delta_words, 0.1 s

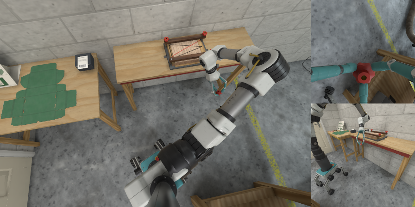R 437 927 440, 49 80 -33, 37 -54 -76, 30, tips 0 -19 198, 18 12 198, -20 12 199. Base. Head -34 69. Camera 1788, 0 93 36, 100 0 0

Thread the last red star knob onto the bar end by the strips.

R left 9 up 66 near 9 tipnear 2 cw 3 tipright 3 open 17t499534487i449474471m555470465 B500500500
